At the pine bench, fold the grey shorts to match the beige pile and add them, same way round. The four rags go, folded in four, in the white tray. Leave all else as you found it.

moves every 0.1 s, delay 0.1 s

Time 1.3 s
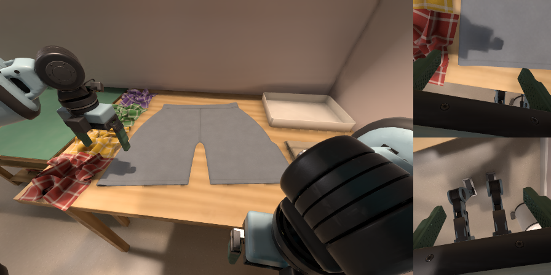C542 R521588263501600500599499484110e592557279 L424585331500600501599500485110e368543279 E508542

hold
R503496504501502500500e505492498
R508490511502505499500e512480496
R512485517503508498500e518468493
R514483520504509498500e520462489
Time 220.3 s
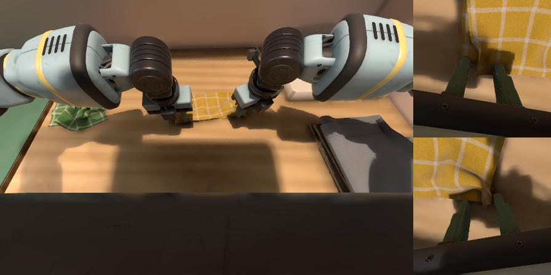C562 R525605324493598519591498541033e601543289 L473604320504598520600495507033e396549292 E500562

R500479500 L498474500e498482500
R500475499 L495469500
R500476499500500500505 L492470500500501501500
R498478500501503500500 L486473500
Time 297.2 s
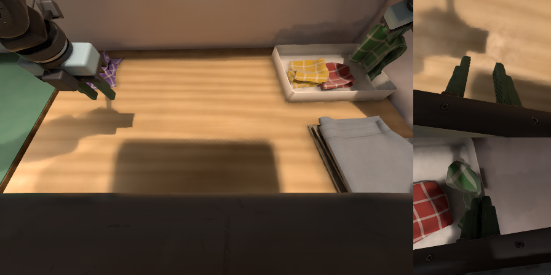C562 R633573368549580534585448501003e620533273 L432577317500598520600500499033e366533268 E500562

hold
hold
hold
hold
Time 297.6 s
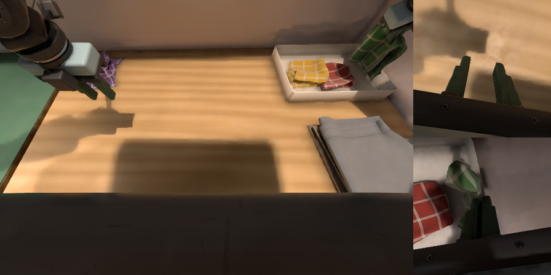C562 R633573368549580534585448501003e620533273 L432577317500598520600500499033e366533268 E500562

hold
hold
hold
hold
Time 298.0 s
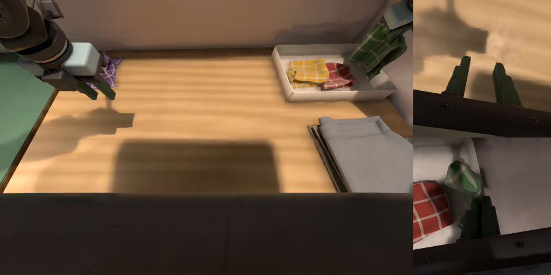C562 R633573368549580534585448501003e620533273 L432577317500598520600500499033e366533268 E500562

hold
hold
hold
hold
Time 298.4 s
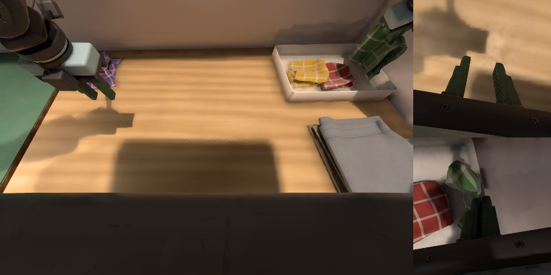C562 R633573368549580534585448501003e620533273 L432577317500598520600500499033e366533268 E500562

hold
hold
hold
hold
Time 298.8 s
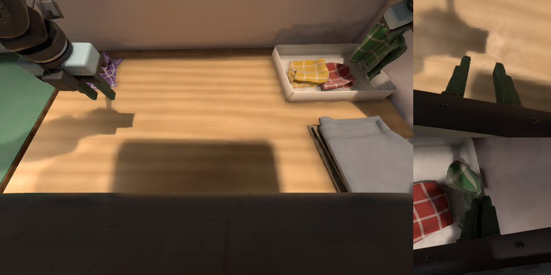C562 R633573368549580534585448501003e620533273 L432577317500598520600500499033e366533268 E500562

R501501500
R506508500500500498500
R510516500500500496500
R506521500500500495500
R498521500500500495500
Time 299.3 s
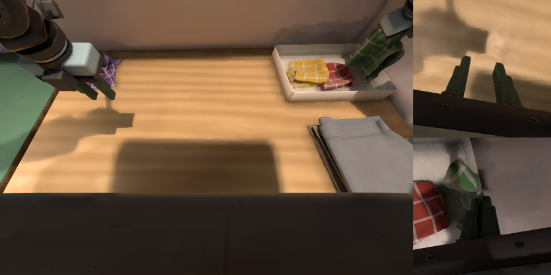C562 R635577368552578534583445501003e620535273 L432577317500598520600500499033e366533268 E500562

R490519500500500495500
R486516500500500496500
R483514500500500496500
R482514500500500497500
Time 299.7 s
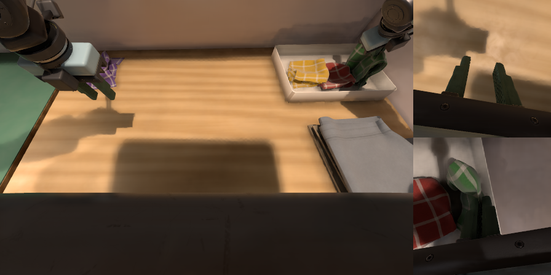C562 R630586368557574535579439501003e619539274 L432577317500598520600500499033e366533268 E500562

R480513500500500497500e493502508
R480511500e492499509
R480510500500501498500e492502508
R479511500
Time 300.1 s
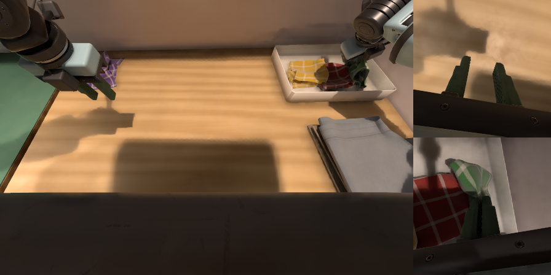C562 R621591368560572535577436501003e616540277 L432577317500598520600500499033e366534268 E500562

R479512500
R480511500
R480512500
R480510501
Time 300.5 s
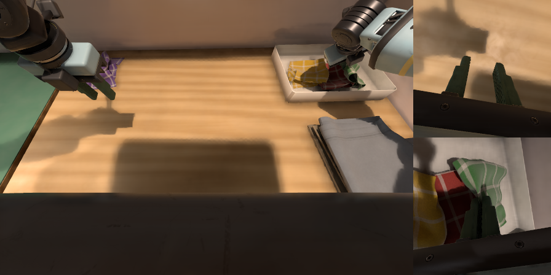C562 R614595368560572534577436501003e614542280 L432577317500598520600500499033e366533268 E500562

R487506500
hold
R500500500
hold
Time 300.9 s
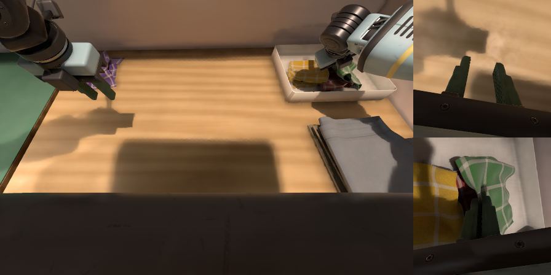C562 R609598368560572535577436501003e611543282 L432577317500598520600500499033e366533268 E500562

hold
R497502500500500500510
R495504500500500500521
R495502500
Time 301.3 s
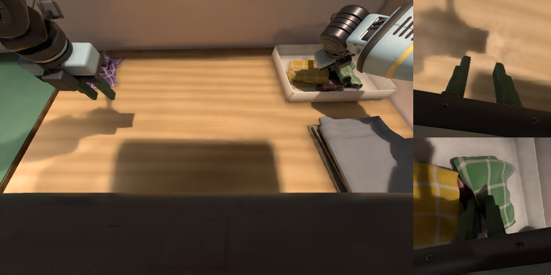C562 R609598368560572535577436501019e611543282 L432577317500598520600500499033e366533268 E500562

hold
hold
R499498500
R491490497499500502500
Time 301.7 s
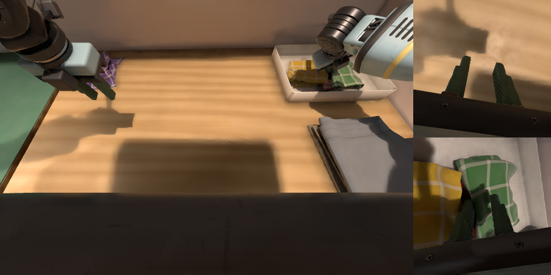C562 R607598368560572534577436501024e611543282 L432577317500598520600500499033e366533268 E500562

R483481494499499505500
R480475492500500506500e503486497
R481476490500500506500
R481476489499500508500
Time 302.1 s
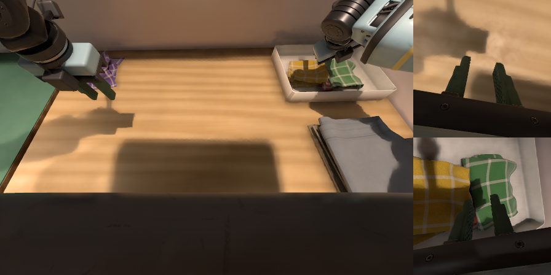C562 R600589365554577535581442501024e612539281 L432577317501598520600500499033e366534268 E500562

R481477487499500510500
R482477485499500512500
R483478483498501513503
R484478482498501513500
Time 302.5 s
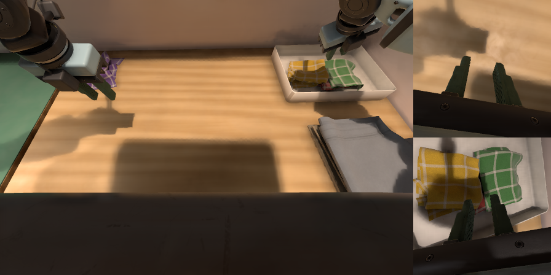C562 R593581359543584533589454502024e614536279 L432577317501598520600500499033e366534268 E500562

R485479481498500512500
R485480479498500512500e510492489
R487481479498501511500e509491489 Le500499500
R492488487499500507500
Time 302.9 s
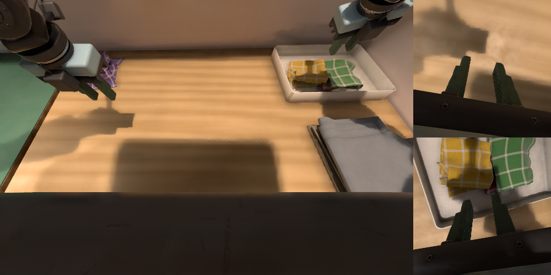C562 R585571350525592531596473502027e619533274 L432578317501598520600500499033e366534268 E500562

hold
hold
hold
R500499500
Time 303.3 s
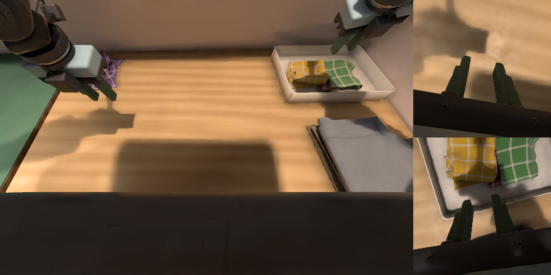C562 R585570349523593530597475502027e620533273 L432578317500598520600500499033e366534268 E500562

B501504504
B501510512
B502517521
B503523528
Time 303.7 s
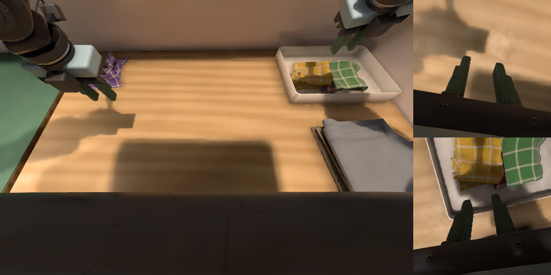C562 R585570349523593530597475502027e619533273 L432578317500598520600500500033e365534268 E500562

B504528534
B504531539
B504533542
B505534542
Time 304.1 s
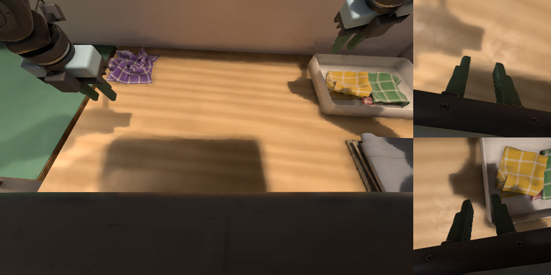C562 R585570349523593530597475502027e623533271 L432578317500598520600500499033e369534270 E500562

B505534541
B504532539
B503528534
R501500499 B503522528
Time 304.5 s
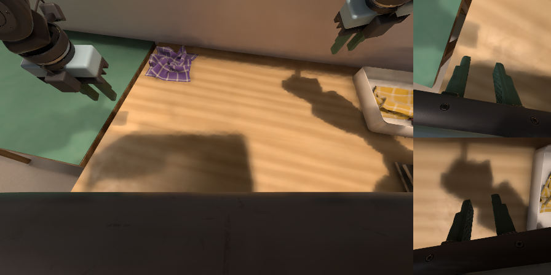C562 R585570349523593530597475502027e623533271 L432578317501598520600499499033e369534269 E500562

B502516521
B501510513
hold
hold
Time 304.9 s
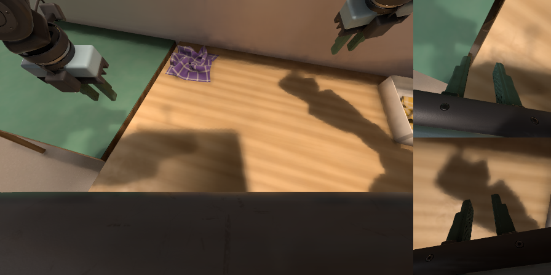C562 R585570349523592530597475502027e620533273 L432578317501598520600499499033e367534268 E500562

hold
hold
hold
hold
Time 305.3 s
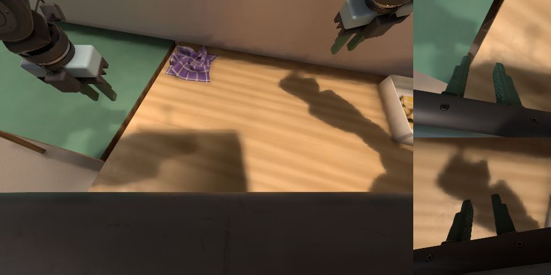C562 R585570349523592530597475502027e620533273 L432578317500598520600500499033e366534268 E500562

hold
R483501499501501501500 L505501509501501500500
R464501497501501502500 L508503518502502500500
R456502497501501503500 L509504522502502500500
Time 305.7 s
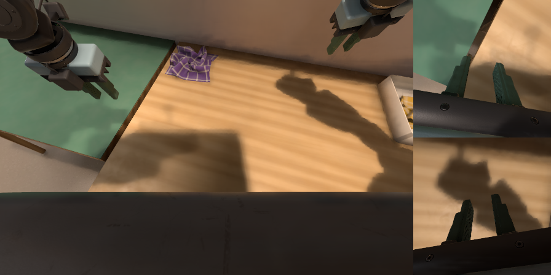C562 R577570348522592531597477501027e617533276 L434578321501598521600500498033e368535271 E500562

R457504498501501503503 L510503521503502500500
R458505498501501503500e482498516 L511502521503502500500
R457505499502501503500 L510503521503502499500
R457506500502501503500 L509503521503502499500
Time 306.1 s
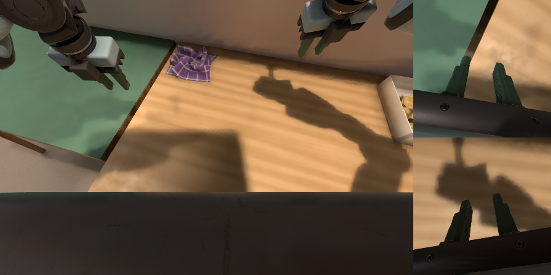C562 R561572348519593532598480499030e611533281 L438579329501597524600500495033e371535275 E500562

R458508501501501503500 L510503521503502500500
R459509503501502503500 L510502522503503500500e512498511
R459510504501502504500 L510503521502503500500
R458511506502501504503e473504515 L510502521503502500500
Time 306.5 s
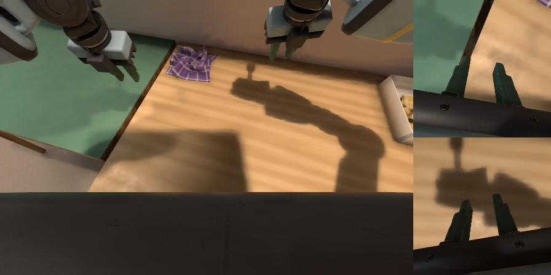C562 R541576349515593534599485496030e598535290 L443581339503596528600499491033e378535281 E500562

R459511508502501503500e472504514 L510503521503502500500
R460512509502501503500e469505514 L510502521503502499500
R461513510501501503500e469505512 L510503521502502499500
R462515511501501504500 L510503521503502500500
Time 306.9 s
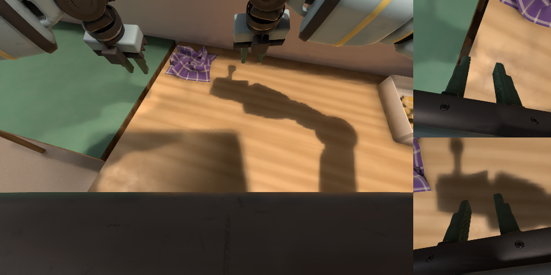C562 R525580352512592536599490494033e588536295 L446582347504595531599499489033e382536284 E500562

R463518512501502504500 L510504521503502500500
R465521512501502503500 L510503521503502500500
R466522512502501503500 L510501522503502500500
R467525512501501503500 L510502521503502500500
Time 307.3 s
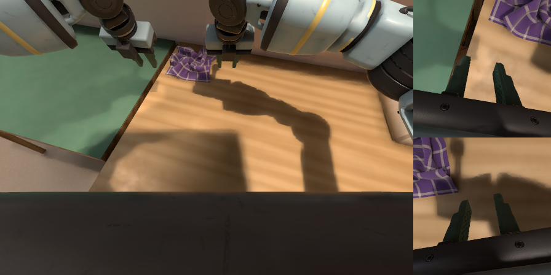C562 R508590358508592537599495491033e571542300 L451584358505594535599500485033e390538290 E500562

R468526512501501503500 L510503521503502499500
R469527513501501503500 L510503521503503499500
R473525512501501503500e471510501 L509502519
R484516508501501502500e483505500 L506501512502501500500
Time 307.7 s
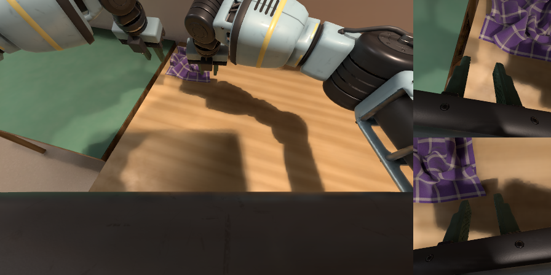C562 R496600363505592538599499490033e561548301 L455585365507593537598500482033e394539292 E500562

R495505503
hold
L500499500500500500500
R500500500
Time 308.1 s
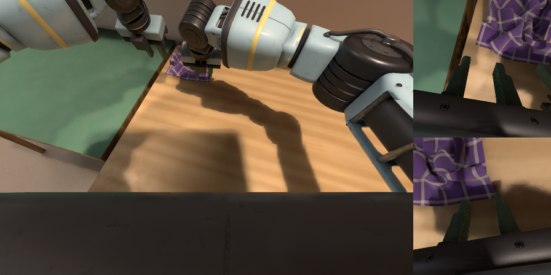C562 R493602364504592539599500489033e556548301 L456584367507592538598500482033e396539293 E500562

hold
R500501501
R502504504
R503509507
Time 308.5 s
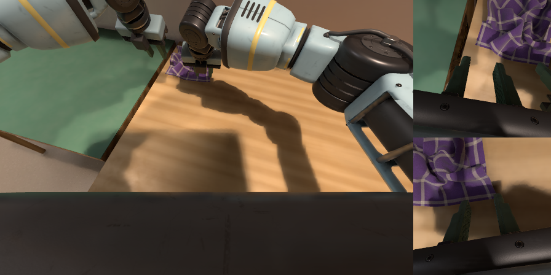C562 R494603365504592539599500489033e556549301 L456584367507592538598500481033e397539293 E500562

R503512508
R502514507
R502514504
R501514501
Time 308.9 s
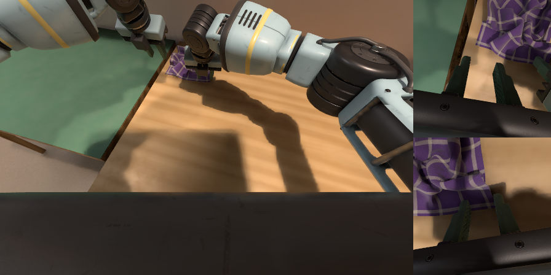C562 R495609367504592538599500489033e554552300 L456584367507592538598500481033e397539293 E500562

R500509500
hold
R500503500500500500490
R500503500500500500490
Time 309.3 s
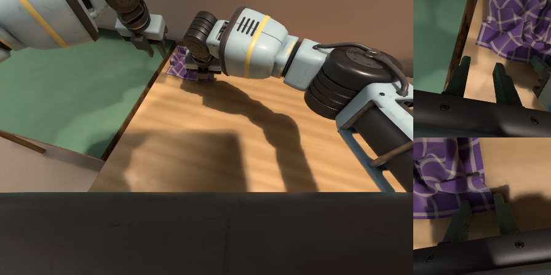C562 R495610367504592539599500489034e554553300 L456584367507592538598500481033e397539294 E500562

R500503500500500500497
R501503500499500500504
R501503500499500500493
R501503500500500500490
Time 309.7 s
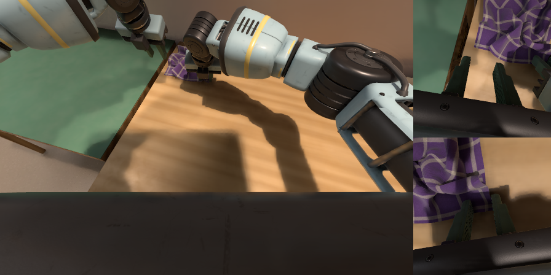C562 R495610367504592539599500489027e554553300 L456584367507592538598500481033e397539293 E500562

hold
R500503499500500500504
hold
hold
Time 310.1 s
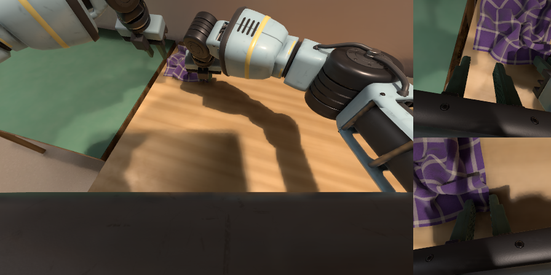C562 R495610367504592540599500490022e555553300 L456584367507592538598500481033e397539293 E500562

R501503500499500500492
hold
hold
hold
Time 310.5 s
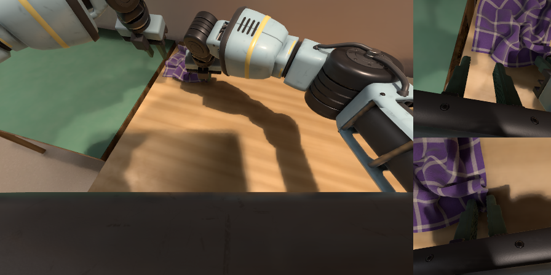C562 R495610367504592539599500490014e555553300 L456584367507592538598500481033e397539293 E500562

R500503500500500500496
hold
hold
R501503500499500500496
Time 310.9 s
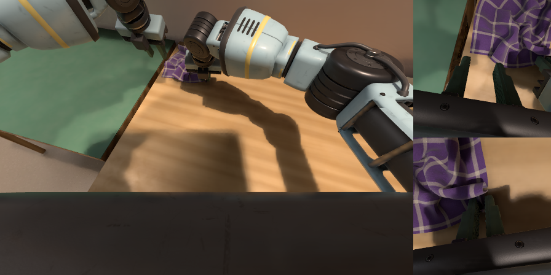C562 R495610367504592539599500490011e555553300 L456584367507592538598500481033e397539293 E500562

hold
R501503500500500500503
R501503500500500500495
hold
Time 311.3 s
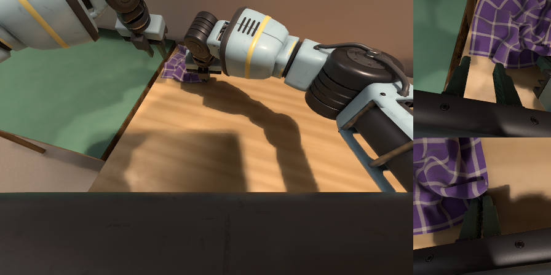C562 R495610367504592539599500490005e555553300 L456584367507592538598500481033e397539293 E500562

hold
hold
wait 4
R502499499 L500506501
R504495498 L500512502500499500500
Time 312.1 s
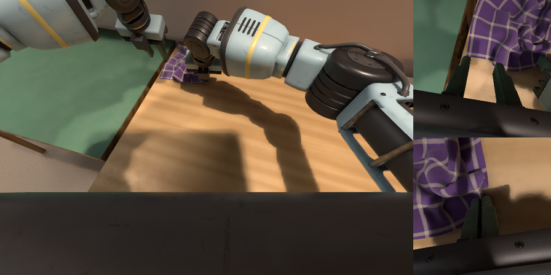C562 R495610367504592539599500490003e555553300 L456584367507592538598500481033e397539293 E500562

R506492498 L500514502500498500500e502503501
R507492498 L500513501
R509495497 L499512501500499500500
R511499496 L499514501500499500500
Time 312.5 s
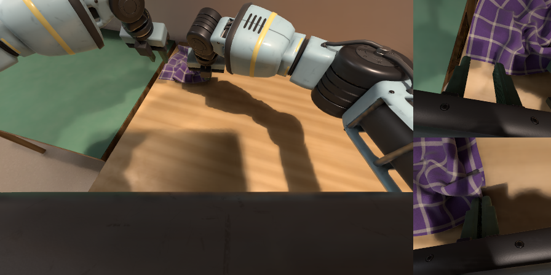C562 R497608366504592539599500490003e558552301 L456590368507592539599500483033e397541294 E500562

R511499496 L500513502500498500500
R511499496 L500513502
R510499496 L499513502500499500500
R510500496 L499513502500499500500
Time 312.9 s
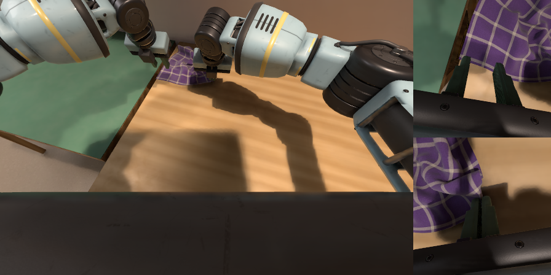C562 R502607365504592539599500490003e564552300 L456595369506592538599500485033e398544294 E500562

R510500495 L500513501500498500500
R510500495 L500512501
L500508501
R502501499
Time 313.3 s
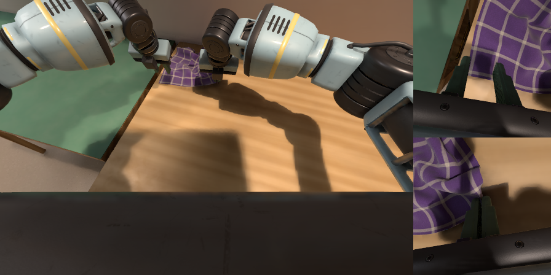C562 R506607362504592539599500490003e569552300 L455601370505592538599500488033e398547294 E500562

hold
R500500500
L500500499
L501504494500499500500
L501508489
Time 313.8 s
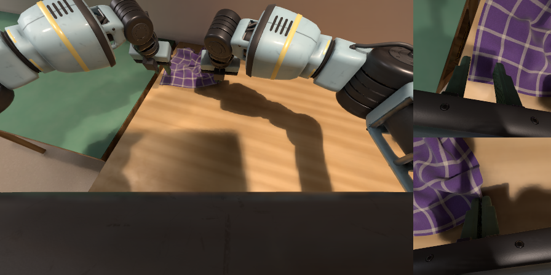C562 R506608362504592539599500490003e569552300 L455602369505592539599500488033e398547294 E500562

L501512489500499500500e495502498
Re500496501 L501513493500499500500
L501515497
L501515500
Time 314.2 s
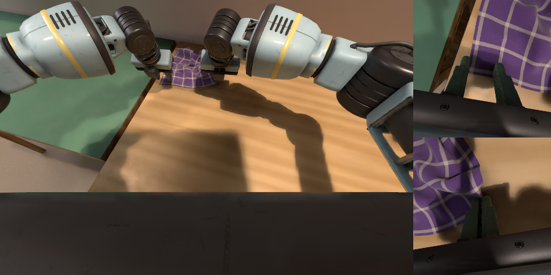C562 R506607362504592539599500490003e569551300 L456606365504592539599500489033e397548293 E500562

R498501500 L501510501
R497501501 L500507500500500500490
R496501501 L500507500499500500490
R496501501
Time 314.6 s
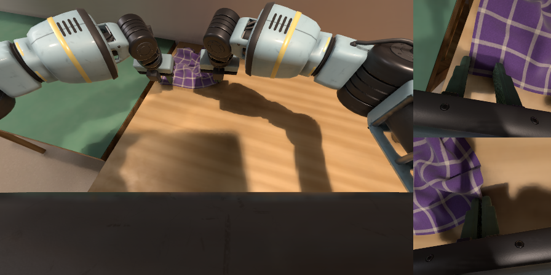C562 R506607363504592539599500490003e569551300 L456608366504592539599500489028e397550294 E500562

R495500501 L499507500499500500497
R495500501 L499507500500500500490
R496500501
R496501502 L499507500499500501495
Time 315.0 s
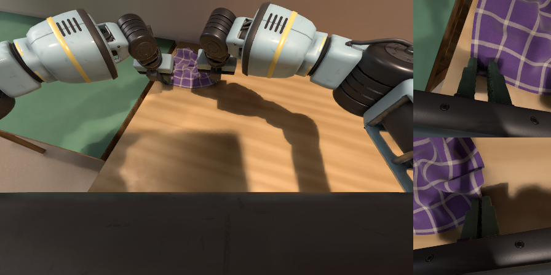C562 R504607363504592539599500490003e567551300 L456608366505592539599499489015e397550293 E500562

R495501502
R495501501 L499507500499500500496
R496500501
R496500501 L499507500499500500503
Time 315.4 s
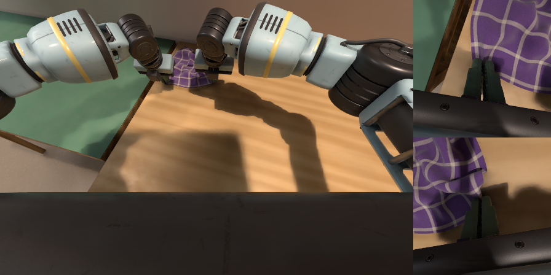C562 R502607363504592539599500490003e565551301 L457608366505592539599500489005e397550293 E500562

hold
hold
L499507500499500501495
hold
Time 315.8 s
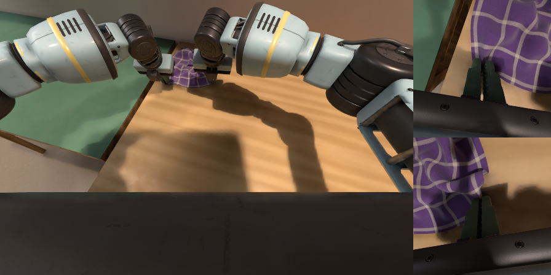C562 R501607363504592539599500490003e564551301 L457608366505592539599499489005e397550293 E500562

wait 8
R500501501
hold
hold
R500501501
hold
R500499500 L499505499499499500500
R502489496497498502500 L500494497497499499500
R505477492495496505500 L502481493494499497500
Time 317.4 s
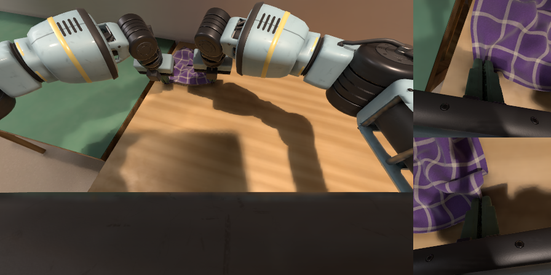C562 R501607363504592539599500490003e564551301 L456608366504592539599500490002e397550293 E500562

R508471490494495506500 L503469492494498496500
R508471488493495505500 L504468490494498496500e498483500
R507472487492496505500 L504470489493499497500
R506473486491498504500e510485499 L503470488492500497500
